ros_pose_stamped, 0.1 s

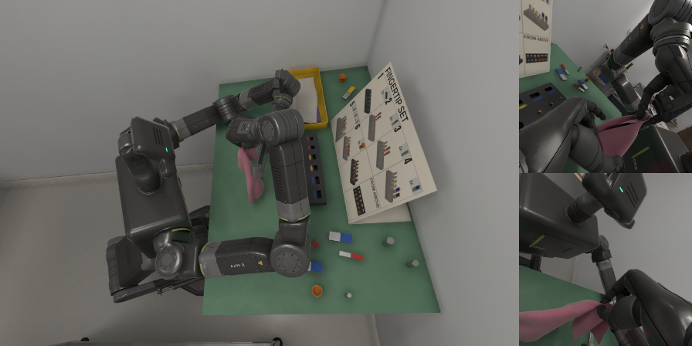R 392 -27 247, 2 27 -96, -71 68 18, 0, tips 15 42 124, 16 57 125, 7 45 63, -10 43 56, -22 41 51. L 442 4 189, -96 -20 -18, -23 96 14, 44, tips 15 -6 124, 15 -88 126, 6 -43 74, -10 -40 66, -21 -39 60. Base. Camera 366 -441 846, 5 46 -89, 92 -38 -14
right_pose: {position: {x: 0.3923, y: -0.0267, z: 0.2474}, orientation: {x: -0.378, y: 0.915, z: 0.122, w: 0.064}}
right_gripper: {position: 0.0000}
right_thumb: {thumb_x: 0.0154, thumb_y: 0.0417, thumb_z: 0.1238}
right_index: {index_x: 0.0159, index_y: 0.0569, index_z: 0.1254}
right_middle: {middle_x: 0.0066, middle_y: 0.0448, middle_z: 0.0634}
right_ring: {ring_x: -0.0102, ring_y: 0.0427, ring_z: 0.0561}
right_little: {little_x: -0.0223, little_y: 0.0413, little_z: 0.0510}
left_pose: {position: {x: 0.4421, y: 0.0041, z: 0.1890}, orientation: {x: 0.132, y: -0.755, z: 0.022, w: 0.641}}
left_gripper: {position: 0.0443}
left_thumb: {thumb_x: 0.0155, thumb_y: -0.0061, thumb_z: 0.1244}
left_index: {index_x: 0.0151, index_y: -0.0877, index_z: 0.1258}
left_middle: {middle_x: 0.0061, middle_y: -0.0431, middle_z: 0.0741}
left_ring: {ring_x: -0.0099, ring_y: -0.0401, ring_z: 0.0662}
left_little: {little_x: -0.0213, little_y: -0.0389, little_z: 0.0596}
base: {forward: 0.0000, left: 0.0000, turn_left: 0.000}

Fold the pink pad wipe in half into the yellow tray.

right_pose: {position: {x: 0.3925, y: -0.0263, z: 0.2475}, orientation: {x: -0.378, y: 0.916, z: 0.122, w: 0.064}}
right_thumb: {thumb_x: 0.0155, thumb_y: 0.0483, thumb_z: 0.1216}
right_index: {index_x: 0.0169, index_y: 0.0497, index_z: 0.1232}
right_middle: {middle_x: 0.0065, middle_y: 0.0449, middle_z: 0.0636}
right_ring: {ring_x: -0.0107, ring_y: 0.0430, ring_z: 0.0562}
right_little: {little_x: -0.0219, little_y: 0.0412, little_z: 0.0510}
left_pose: {position: {x: 0.4426, y: 0.0044, z: 0.1884}, orientation: {x: 0.132, y: -0.755, z: 0.022, w: 0.642}}
left_gripper: {position: 0.0447}
left_thumb: {thumb_x: 0.0156, thumb_y: -0.0058, thumb_z: 0.1244}
left_index: {index_x: 0.0152, index_y: -0.0879, index_z: 0.1258}
left_middle: {middle_x: 0.0061, middle_y: -0.0432, middle_z: 0.0742}
left_ring: {ring_x: -0.0100, ring_y: -0.0401, ring_z: 0.0658}
left_little: {little_x: -0.0210, little_y: -0.0388, little_z: 0.0596}
base: {forward: 0.0000, left: -0.0001, turn_left: 0.000}
